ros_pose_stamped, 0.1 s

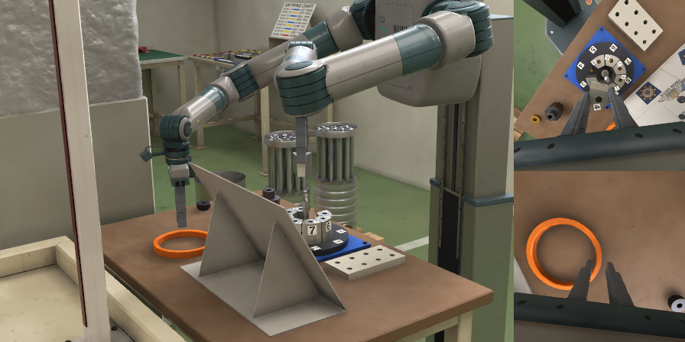R 674 -171 47, -1 0 -100, -12 -99 0, 28. L 378 -18 234, 1 0 -100, 44 90 0, 37. Base. Camera 1024 1689 725, -28 -92 -28, -95 30 -3
right_pose: {position: {x: 0.6740, y: -0.1706, z: 0.0474}, orientation: {x: 0.998, y: -0.062, z: -0.004, w: 0.001}}
right_gripper: {position: 0.0277}
left_pose: {position: {x: 0.3781, y: -0.0183, z: 0.2337}, orientation: {x: 0.226, y: 0.974, z: 0.002, w: 0.004}}
left_gripper: {position: 0.0370}
base: {forward: 0.0000, left: 0.0000, turn_left: 0.000}

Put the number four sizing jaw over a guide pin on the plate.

right_pose: {position: {x: 0.6739, y: -0.1703, z: 0.0475}, orientation: {x: 0.998, y: -0.062, z: -0.004, w: 0.002}}
left_pose: {position: {x: 0.3523, y: -0.0315, z: 0.1970}, orientation: {x: 0.335, y: 0.942, z: 0.002, w: -0.001}}
left_gripper: {position: 0.0273}
base: {forward: 0.0001, left: 0.0001, turn_left: 0.000}
